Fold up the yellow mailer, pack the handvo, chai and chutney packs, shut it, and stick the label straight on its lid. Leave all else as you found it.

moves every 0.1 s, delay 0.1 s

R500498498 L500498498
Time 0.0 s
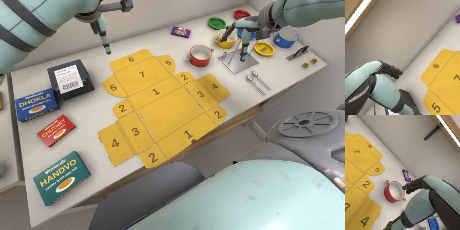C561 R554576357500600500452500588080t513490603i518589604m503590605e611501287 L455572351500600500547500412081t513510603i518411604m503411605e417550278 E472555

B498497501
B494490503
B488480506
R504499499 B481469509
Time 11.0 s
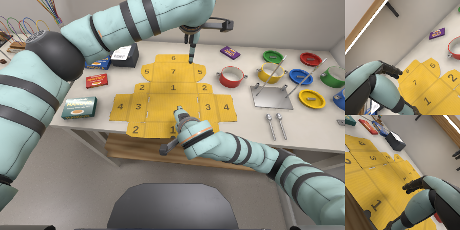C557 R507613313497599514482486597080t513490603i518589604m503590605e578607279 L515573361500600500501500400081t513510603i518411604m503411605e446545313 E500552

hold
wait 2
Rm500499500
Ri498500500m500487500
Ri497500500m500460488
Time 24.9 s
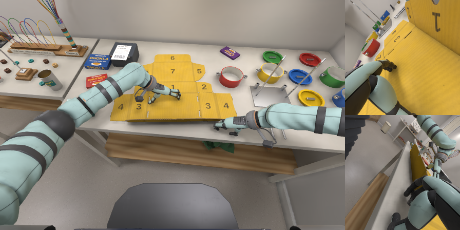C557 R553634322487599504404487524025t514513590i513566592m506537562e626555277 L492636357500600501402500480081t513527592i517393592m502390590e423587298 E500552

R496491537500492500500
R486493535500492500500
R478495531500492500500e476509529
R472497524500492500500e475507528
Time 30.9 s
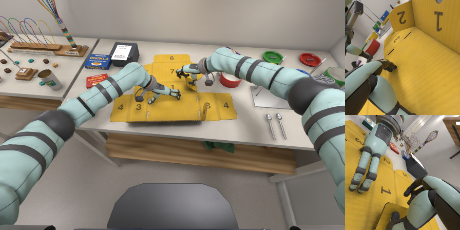C557 R513626379481598509413479544025t515513591i513565591m506537562e581567309 L492636357500600501402500480081t513527592i516394592m503391590e424587298 E500552

R489519500501501501500t498499500 Li501505503
R500501500502501503500 Lt500494504
R513479500503500506500
R522473500 Li501504503
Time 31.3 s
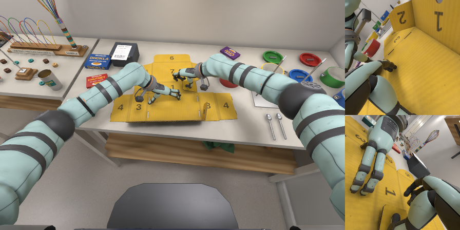C557 R513627379477597511414474544026t513512591i513565591m506537562e582569308 L492636357500600501402500480081t514528592i517394592m503391590e424586298 E500552

R527478500501500502500 Lt499494504
R529486500t500501500e520492495
R530493499500499500500
R536491493499498498500 Lt499495504
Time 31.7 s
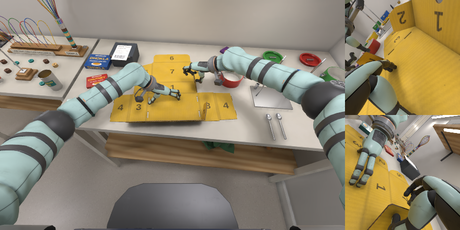C557 R525620379475596513414472543025t513513591i513565591m506537562e592566305 L492636357500600501402500480081t513528592i517393592m503391591e423587298 E500552

R543487484498496497500
R546487479498495497500 Lt499495503i501504502
R546490478498494496500
R543497474498494496500e529490480 Lt499495503i501503502
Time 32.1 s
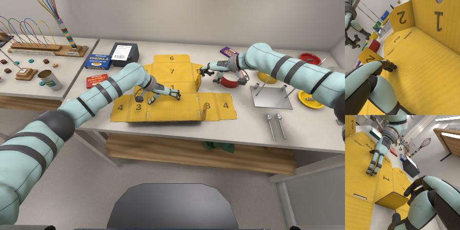C557 R544615371480597509410478538025t513513590i513565591m506537562e607562298 L492636357500600501402500480081t513528592i516394592m503391590e423587298 E500552

R541505471498495496500e528492478 Lt500494504i501504503
R539512469497495496500 Lt500493505i501505503
R536517469497495496500 Lm501503502
R527527475498495497500
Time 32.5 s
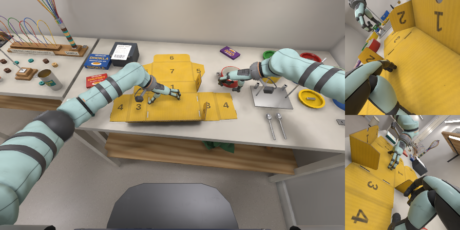C557 R560618360484599506407483532025t513513590i513565591m506537562e616559290 L492636357500600501402500480081t513528592i516394592m503391590e423587298 E500552

R517535483499496498500
R508524492
hold
hold
